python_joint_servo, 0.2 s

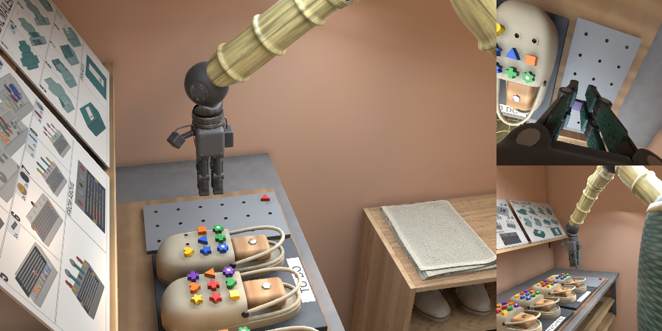R joints 140 8 -12 91 2 -48 -29, 796 -405 145, 0 0 -100, 23 -97 0, 16. Torso joints 606. Camera 657 692 870, 4 -85 -52, -100 -5 0
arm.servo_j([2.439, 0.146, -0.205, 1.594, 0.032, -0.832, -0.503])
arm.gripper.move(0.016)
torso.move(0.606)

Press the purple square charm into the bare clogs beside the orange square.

arm.servo_j([2.418, 0.092, -0.160, 1.560, 0.052, -0.852, -0.456])
arm.gripper.move(0.010)
